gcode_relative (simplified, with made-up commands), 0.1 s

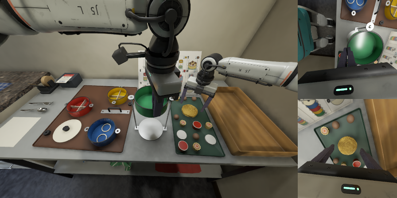R 536 -253 67, 0 0 -100, -55 -84 0, 108. L 362 -26 230, 1 0 -100, 97 24 1, 4. Base. Head 0 45. Camera 151 0 504, 71 0 -71, 0 -100 0

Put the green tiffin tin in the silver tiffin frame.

T2 G91 G1 X0.1 Y0.1 Z-16.9 A0.0 B0.0 C0.0 S0.1
